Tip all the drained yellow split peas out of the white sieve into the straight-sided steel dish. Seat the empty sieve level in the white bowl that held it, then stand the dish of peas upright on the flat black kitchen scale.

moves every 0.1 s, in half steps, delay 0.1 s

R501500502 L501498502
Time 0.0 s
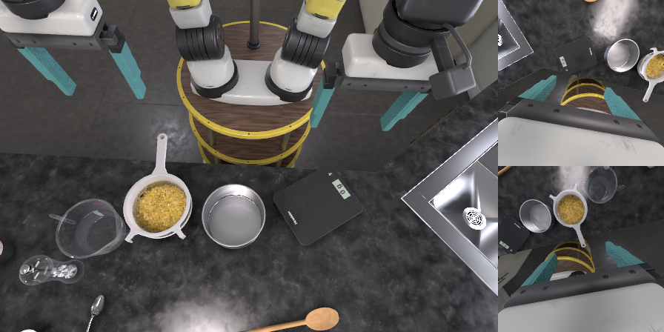C566 R442584325500600500400500505110e452534411 L546588313500600500400500505110e559534399

R496510505497502495500
R488528511496504486496 L504498501
R478546516494504477500 L506496500
R476560518492506470491 L508494500
R476564518491506468500 L508492500
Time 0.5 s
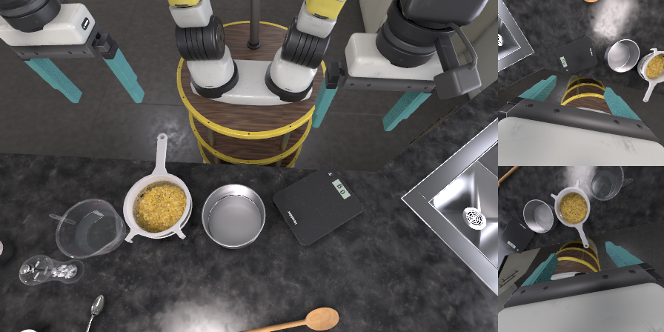C566 R439592327512599497401513507104e452534414 L547587312500600500400500505110e559534398

R475562520491506468495 L511492499
R474562517491508468500 L511492497
R476562516491508466494 L513492498
R479560515491506466500 L513490498
R481556515491506468495 L515488498
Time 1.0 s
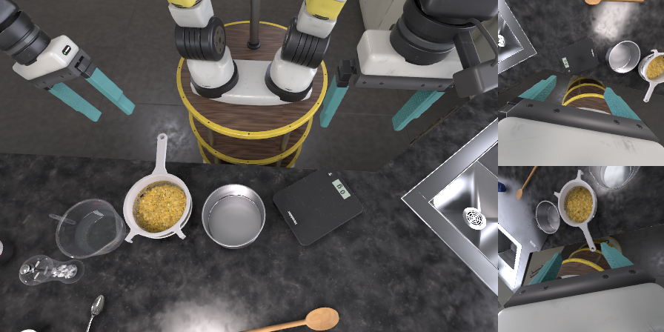C566 R432609331542590487411544511090e449534415 L550586311500600500400500505110e559535397

R481554515491508468500 L518488497
R483552514491508468495 L520488498
R486552512491506468500 L520488498
R486550511493506469494 L520488498
R489548509493506467500 L518488495
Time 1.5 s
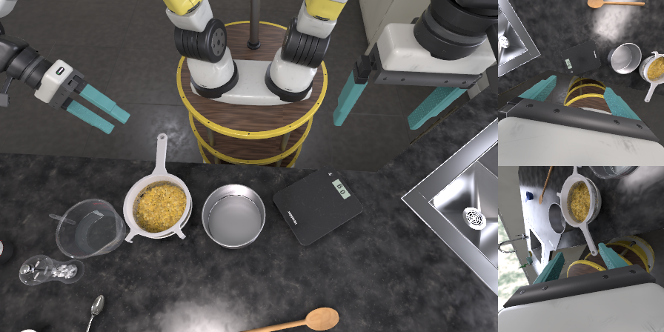C566 R427624334566571477429570511074e443537404 L555582310500600500400500505110e559535396

R491546510491508466495 L518488495
R491542508491508468500 L518488497
R494540507491506468495 L517488499
R496538505491506468500 L515490498
R497536503491508468494 L515492498
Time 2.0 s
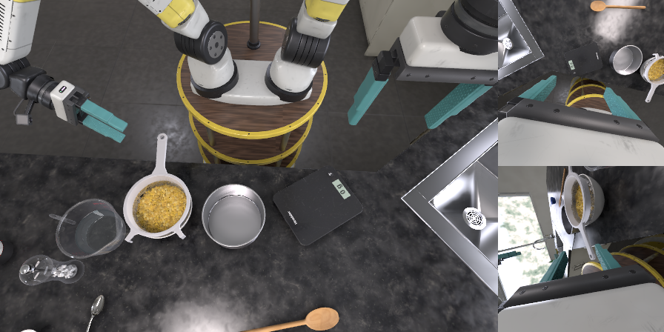C566 R425636336583545468455589509064e429546388 L559579308500600500400500505110e559535393

R499532502493508467500 L515492498
R504530501493506467500 L513492498
R507526498491506468500 L511494499
R509524498491508468500 L510494501
R511520497492506470500e449552489 L508494500
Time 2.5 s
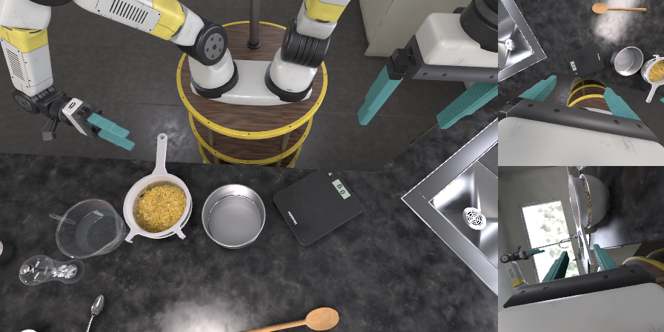C566 R425645335590515459485599504058e413560377 L562578307500600500400500505110e560536391

R511514497494504477500e455540505 L508494500
R507506498496502486500e470524508
hold
hold
hold
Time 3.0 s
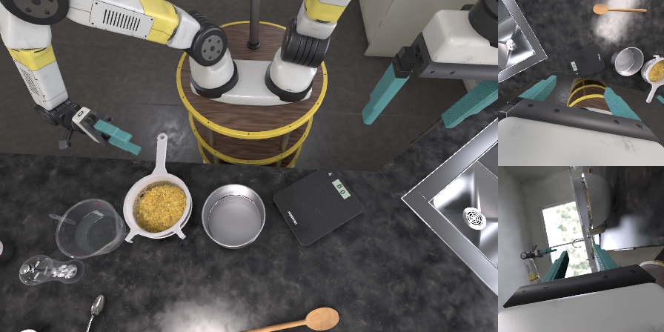C566 R427648335590500457500600500058e403570376 L563577307500600500400500505110e560536391

hold
hold
R503498505 L505498506
R505498506
R503498503
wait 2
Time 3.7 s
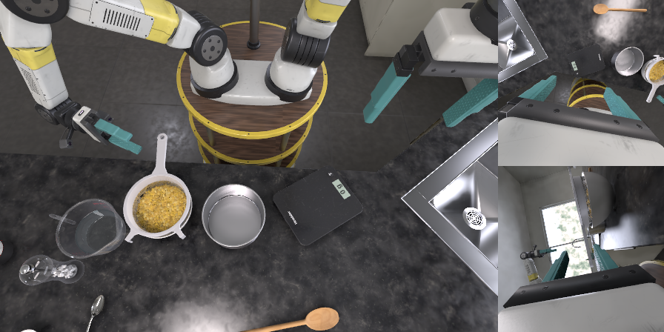C566 R427648335590500457500600500058e403569377 L563577307500600500400500505110e560536391

R521504492e499500504
R543510482e499498504
R562512473e506498493
R572512467500500500488
R575508464
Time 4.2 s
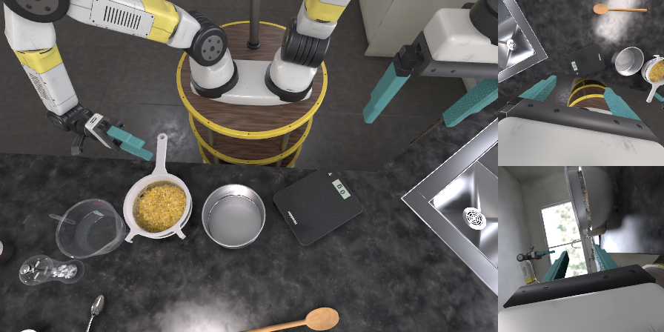C566 R437650330590500457500600500058e403569377 L563577307500600500400500505110e560536391

R572506467500500500474
R560502474
R546500480
R526498491
R509498498
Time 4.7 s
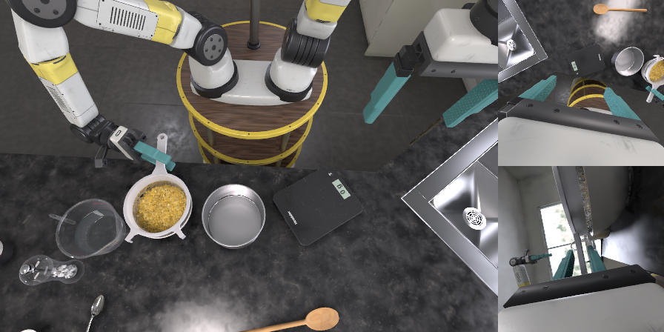C566 R453651322590499457501600500032e408568371 L563577307500600500400500505110e560536391

hold
R499500502500502500468
hold
R501498502
hold
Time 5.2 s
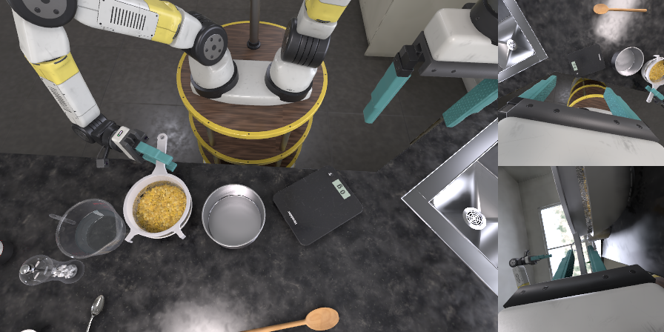C566 R453651322590499456501600500032e408568371 L563577307500600500400500505110e560536391

hold
hold
hold
hold
hold
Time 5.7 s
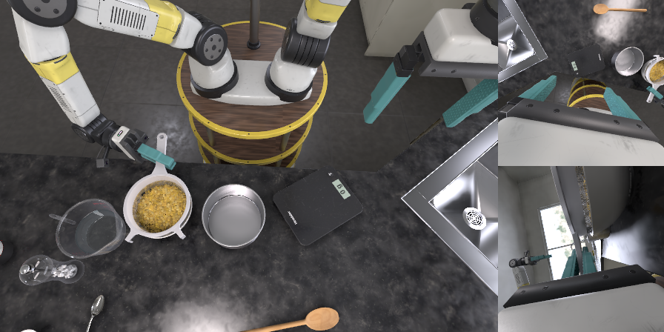C566 R453652322590500456500600501010e409567371 L563577307500600500400500505110e560536391

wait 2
R500496500
hold
R501496502498500501500
R501498502
R501496502
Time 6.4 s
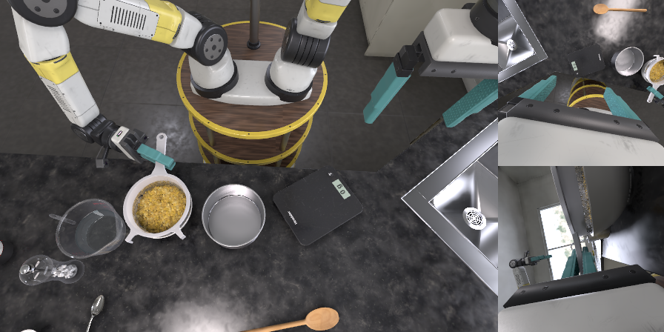C566 R453651322590500456500600501010e409567371 L563577307500600500400500505110e560536391

R501486502
R501474502
R501456502
R502440501494498500500
R501426502494496507500
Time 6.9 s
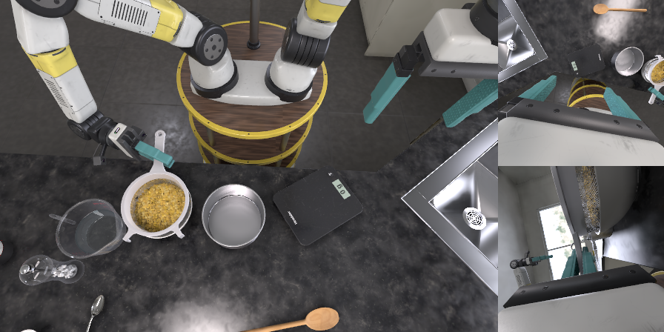C566 R453647322590501456500600502010e411563374 L563577307500600500400500505110e560536391

R501420502495494515500
R513428500498490522500
R528444496498488527500
R542466494500488529500
R547484495498488529500
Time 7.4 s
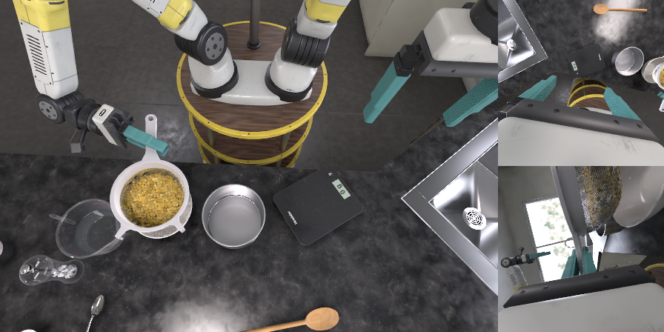C566 R455629322592516463484599503010e427547387 L563577307500600500400500505110e560536391

R547498495497490524500
R543504494498492520500
R539506495497494516500
R533504495497496511500
R517500499
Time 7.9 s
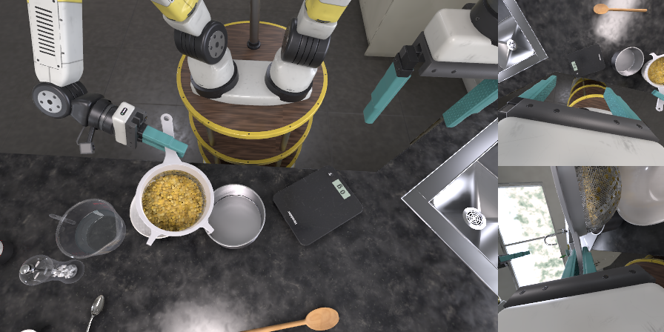C566 R468629320589538473462592504010e437541393 L563577307500600500400500505110e560536391

R506496502495498503500
R499496502
hold
hold
R500496500495498509500
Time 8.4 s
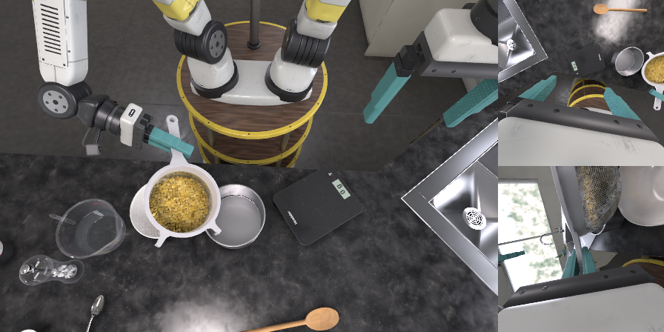C566 R470630319588540474459591504010e438540393 L563577307500600500400500505110e560536391

R501498496496496520500
R506500495496494528500
R507504496494492534500
R506504495493492536500
R508504494493492536500
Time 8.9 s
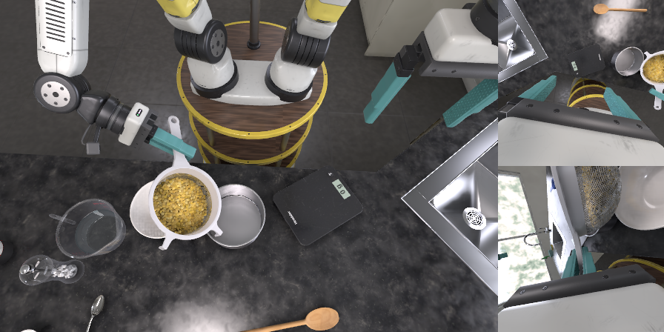C566 R471631318579557478442581502010e443538398 L563577307500600500400500505110e560536391

R512504495493492536500
R512502495494492534500
R511496497493492531500
R511492497491494531500
R511490497491494529500
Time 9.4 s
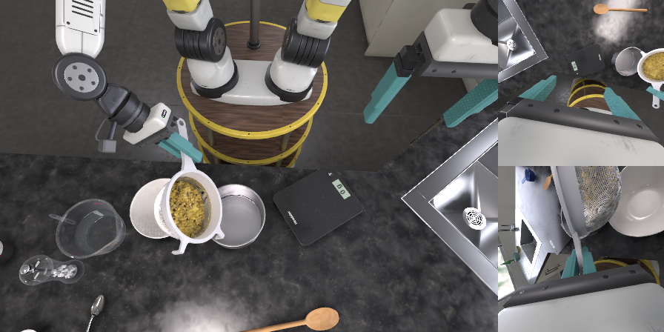C566 R474633317558580482419558497010e449535404 L563577307500600500400500505110e560536391

R511492499493494525500
R511492499494494521500
R511492499494494521500
R511490499494494521500
R511492499492496520500
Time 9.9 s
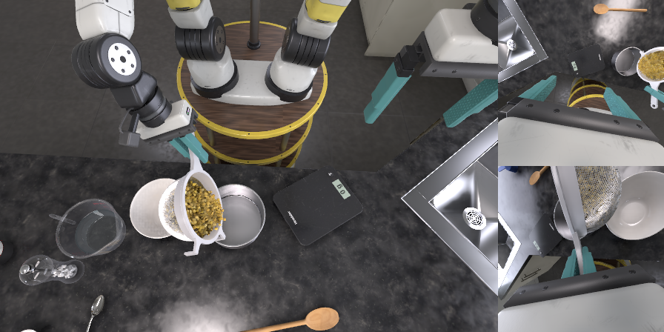C566 R476632316538591483408537491010e452534409 L564577307500600500400500505110e560536391

R509494498492496519500
R510494501493494517500
R510494501493494517500
R510496501492496519500
R508496502494496519500
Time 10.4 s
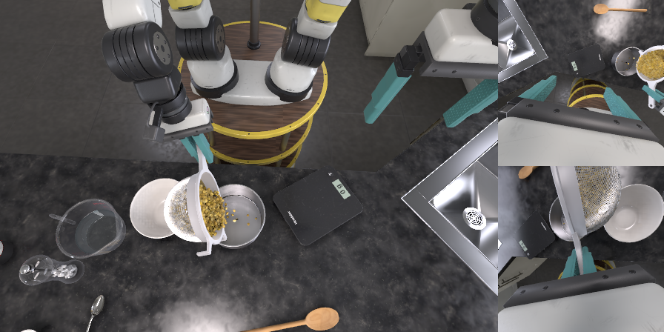C566 R479631316523596482403520486010e454534410 L564577307500600500400500505110e560536391

R510496503495496517500
R510496501493496517500
R510498501493494517500
R510498503493494517500
R511496503492496519500
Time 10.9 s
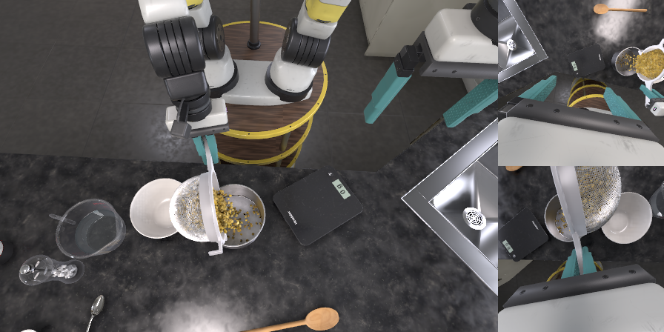C566 R482631316507598480402503483010e455534409 L564577307500600500400500505110e560536391

R511496503492496519500
R512498502493496517500
R511500503493496517500
R511498503493496517500
R513498504493494517500
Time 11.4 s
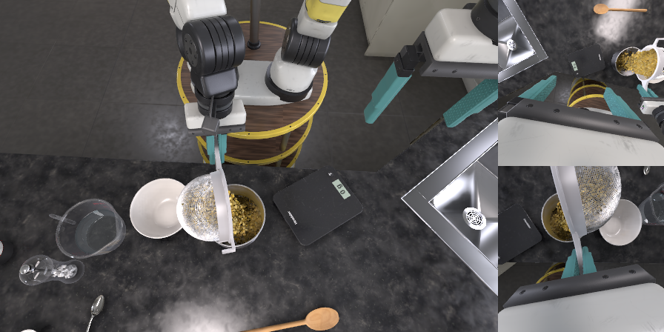C566 R485632316491597476403486480010e456534407 L564577307500600500400500505110e560536391

R513500504494494519500
R511502505494496519500
R513504506494496519500
R513504506494496521500
R513502506492494520500
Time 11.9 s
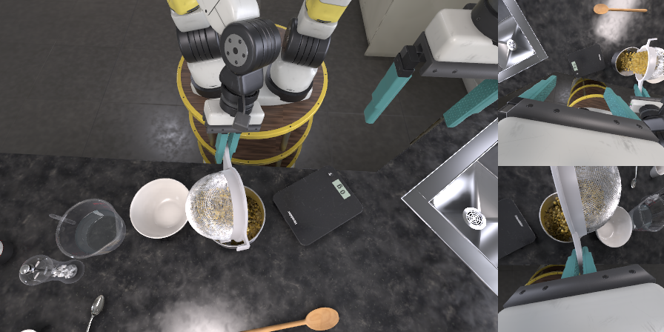C566 R489632317476593471408469477010e458534402 L564577307500600500400500505110e560536391

R513502506492494519500
R510504507495496517500
R505504504497498511500
hold
R499500504502500501500
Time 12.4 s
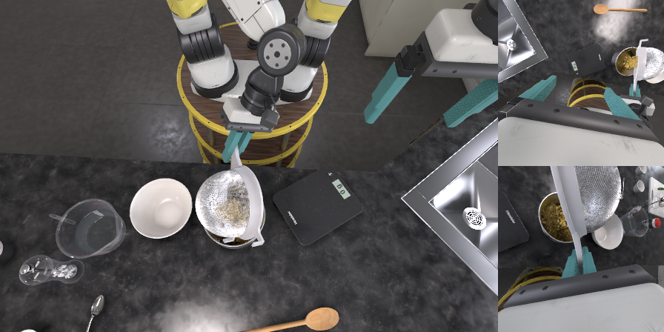C566 R492634317462586465415453476010e462535396 L564577307500600500400500505110e560536391

hold
R499498502
hold
hold
hold
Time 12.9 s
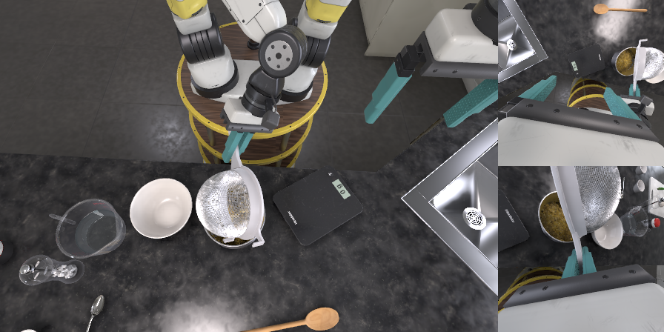C566 R492634317462586466415453475009e462535396 L564577307500600500400500505110e560536391

hold
R499498502500500500500
hold
R499496502500502494500
R499492502501504484500
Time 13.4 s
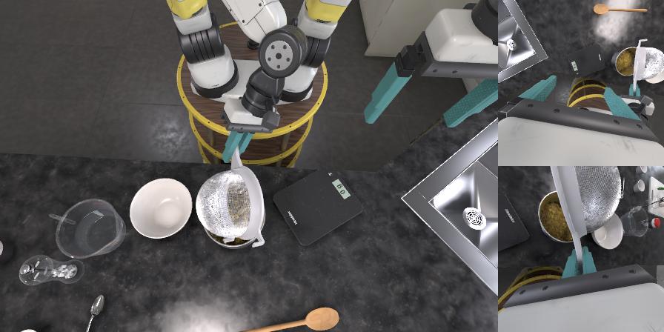C566 R492634317462586467415453475009e462535396 L564577307500600500400500505110e560536391

R501488504500504473500
R503484505500504466500
R498482506500506465500
R494484505500506465500
R490486505500506465500
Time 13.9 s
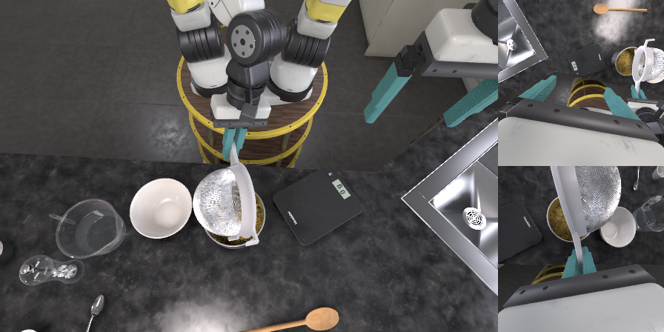C566 R492631318483593469405475479009e458533407 L564577307500600500400500505110e560536391

R486486506500506465500
R481488507500506465500
R477492506500506465500
R471496506500506465500
R469498507500506465500
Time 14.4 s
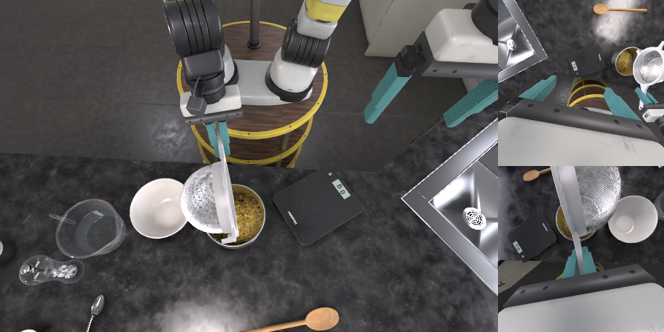C566 R488628319513594470402508484009e455533419 L564577307500600500400500505110e560536391

R467500507500506465500
R464500508502506465500
R462500507502506465500
R460500507500506465500
R460500509500506465500
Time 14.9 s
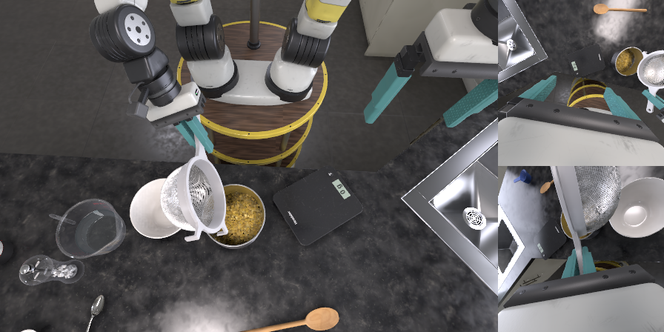C566 R478628320542586470409541490009e453534422 L564577307500600500400500505110e560536391

R460500509500506465500
R460500507500506465500
R460500507500506465500
R460498507502506465500
R462498507502506465500
